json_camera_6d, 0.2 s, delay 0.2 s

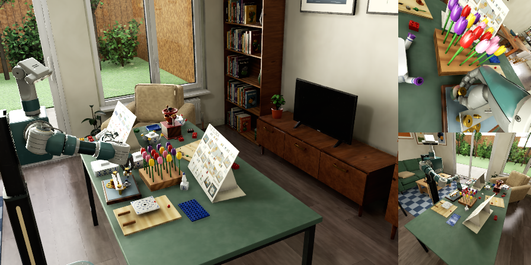R -410 204 2013, 2 92 39, 97 7 -22, 18, tips 12 29 124, 23 62 124, 6 62 124, -10 42 57, -22 42 51. Base. Camera 1787, -4 -92 -38
{"arm": {"position": [-0.410, 0.204, 2.013], "rotation": [0.234, -0.388, 0.891, 0.972, 0.071, -0.224], "gripper": 0.018, "thumb": [0.012, 0.029, 0.124], "index": [0.023, 0.062, 0.124], "middle": [0.006, 0.062, 0.124], "ring": [-0.010, 0.042, 0.057], "little": [-0.022, 0.042, 0.051]}, "base": [0.000, 0.000, 0.000]}

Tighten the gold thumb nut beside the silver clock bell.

{"arm": {"position": [-0.408, 0.204, 2.013], "rotation": [-0.533, -0.320, 0.784, 0.846, -0.227, 0.482], "gripper": 0.018, "thumb": [0.013, 0.029, 0.124], "index": [0.023, 0.063, 0.124], "middle": [0.006, 0.063, 0.124], "ring": [-0.010, 0.041, 0.057], "little": [-0.021, 0.042, 0.051]}, "base": [0.000, 0.000, 0.000]}
